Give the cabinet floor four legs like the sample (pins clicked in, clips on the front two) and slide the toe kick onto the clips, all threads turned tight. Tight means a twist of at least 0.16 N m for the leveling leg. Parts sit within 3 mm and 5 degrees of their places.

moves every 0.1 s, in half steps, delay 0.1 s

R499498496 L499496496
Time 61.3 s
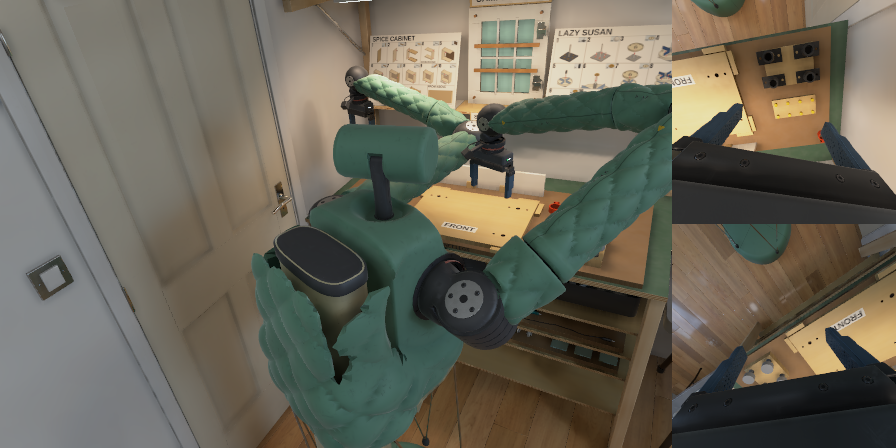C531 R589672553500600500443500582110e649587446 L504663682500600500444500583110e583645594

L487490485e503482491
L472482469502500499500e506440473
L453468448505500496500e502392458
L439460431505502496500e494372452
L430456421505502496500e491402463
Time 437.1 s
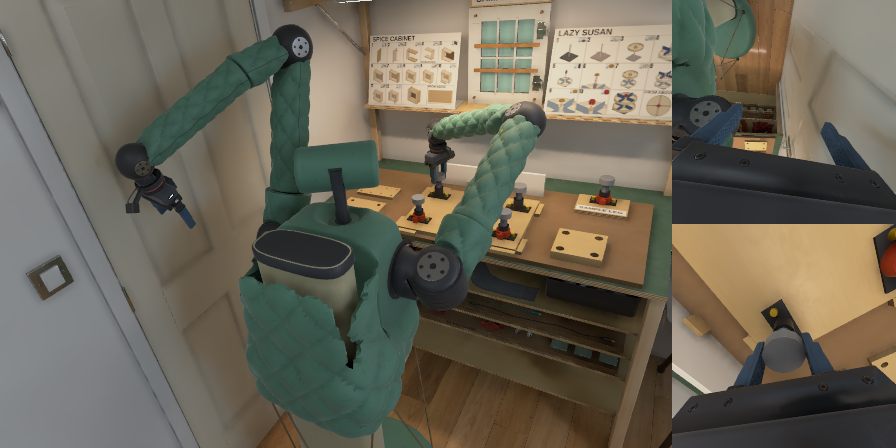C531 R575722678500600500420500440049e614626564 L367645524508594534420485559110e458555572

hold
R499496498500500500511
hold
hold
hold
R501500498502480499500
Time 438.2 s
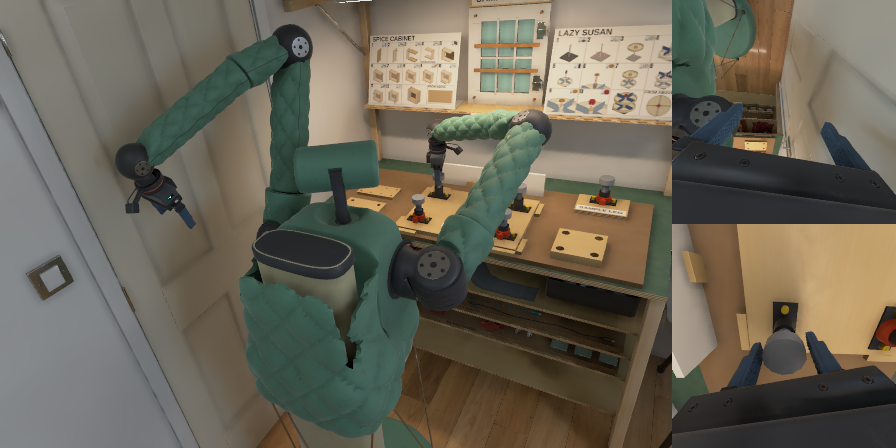C531 R576723678500600500478500403060e619632563 L367645523508594534420485559110e458555572

R499496496500384500500e514538506
R499496498502386499500
R499498498502384499500
R499498498500384500500
R501496498500384500500
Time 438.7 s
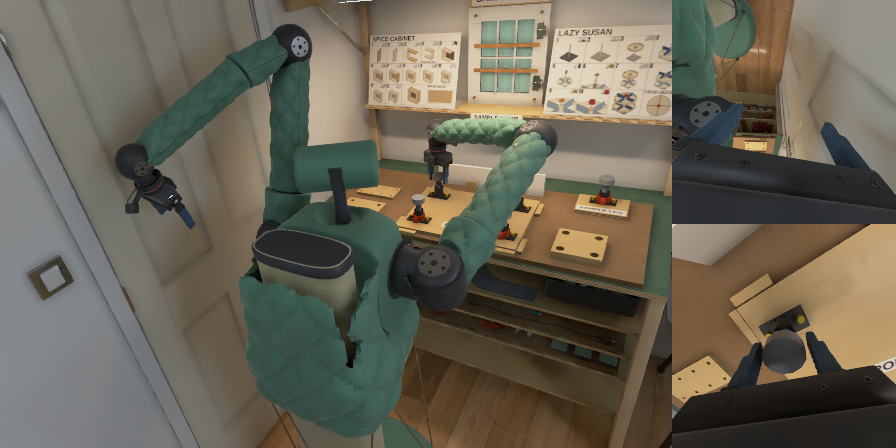C531 R575722678500600500572500430060e624640563 L367646523508594534420485559110e458555572

R501496498500386500500e507532504
R501496496502386499500
R499496496502384499500
R499498496499386498500
R499498498499386498500e501530510
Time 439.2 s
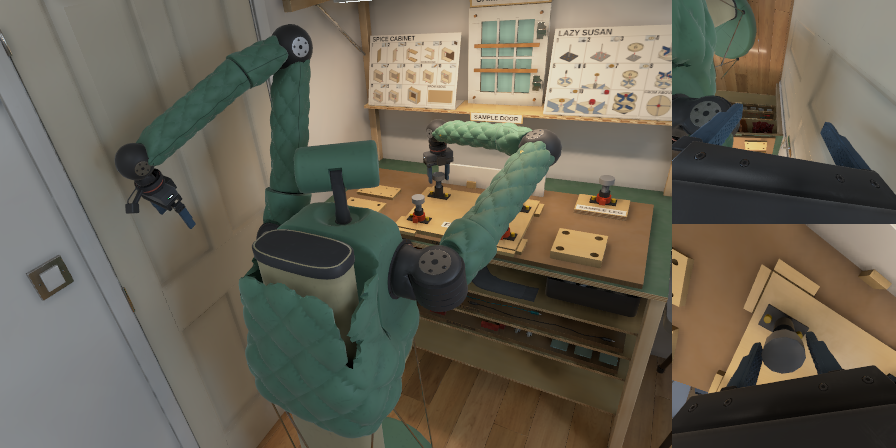C531 R575722677500600501597500526060e627648563 L367645523508594534420485559110e458555572

R499498498500386500500
R501494498500384500500
R501498498500384500500e502526506
R501496498500386500500
R499496498500386500500
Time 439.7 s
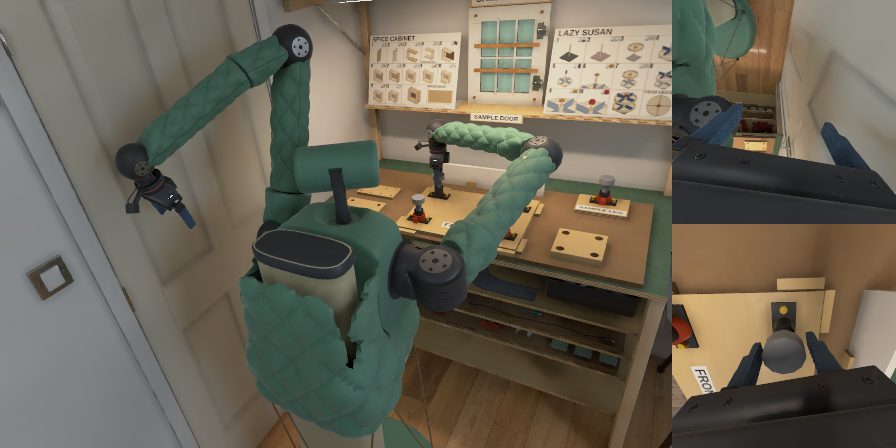C531 R575722678500600500527500596060e628654563 L367646523508594534420485559110e458555572

R499496498500386500500
R499498498500384500500
R501496498500386500500e500522506
R501496496500384500500
R499496496500386500500
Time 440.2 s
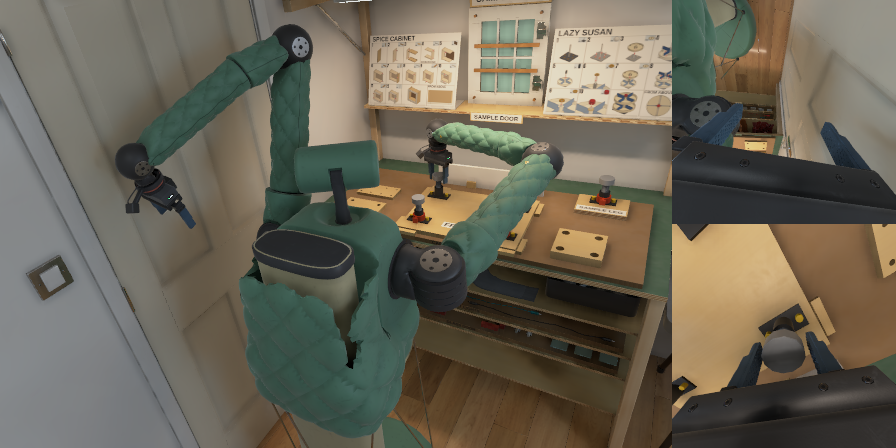C531 R576722678500600500432500573060e630659564 L367645523508594534420485559110e458555572

R499498496500386500500e498520507
R499496498502386499500
R499496498502406499500
R499498498500448500500
hold
